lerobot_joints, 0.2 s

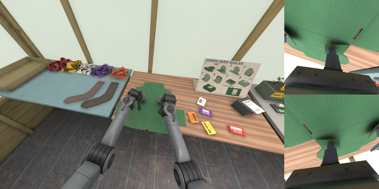R joints 40 -10 -7 64 18 -69 4, 751 -123 42, 58 5 -81, 15 97 17, 0. L joints 50 -10 -10 48 -12 -62 22, 773 32 41, 55 -22 -81, 14 98 -17, 0. Torso joints 319. Base. Camera 239 5 672, 68 4 -74, 6 -100 0
{"right_j1.pos": 40.4, "right_j2.pos": -10.4, "right_j3.pos": -7.2, "right_j4.pos": 64.0, "right_j5.pos": 18.2, "right_j6.pos": -68.6, "right_j7.pos": 3.8, "right_grip.pos": 0, "left_j1.pos": 49.7, "left_j2.pos": -10.0, "left_j3.pos": -10.3, "left_j4.pos": 47.7, "left_j5.pos": -12.1, "left_j6.pos": -61.6, "left_j7.pos": 22.3, "left_grip.pos": 0, "t1.pos": 318.9, "forward.pos": 0.0, "left.pos": 0.0, "turn_left.pos": 0.0}

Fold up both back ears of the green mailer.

{"right_j1.pos": 39.9, "right_j2.pos": -10.9, "right_j3.pos": -7.0, "right_j4.pos": 62.0, "right_j5.pos": 17.8, "right_j6.pos": -66.0, "right_j7.pos": 4.2, "right_grip.pos": 1, "left_j1.pos": 49.5, "left_j2.pos": -10.2, "left_j3.pos": -11.2, "left_j4.pos": 45.5, "left_j5.pos": -11.1, "left_j6.pos": -59.1, "left_j7.pos": 22.1, "left_grip.pos": 0, "t1.pos": 319.0, "forward.pos": 0.0, "left.pos": 0.0, "turn_left.pos": 0.0}
